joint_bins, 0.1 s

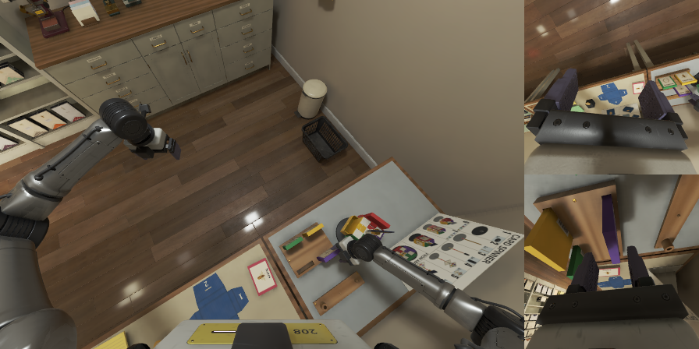R joints -10 55 -47 99 52 -51 90, 181 -336 169, -14 22 -96, -86 -51 0, 46. L joints 52 55 -56 106 70 -97 43, 493 324 512, 0 0 -100, 0 -100 0, 94. Torso joints 741. Base. Camera 215 0 1054, 35 0 -94, 0 -100 0

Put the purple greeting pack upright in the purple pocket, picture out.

129 126 127 124 128 129 126 124 128 128 128 128 128 128 128 255 128 128 128 128
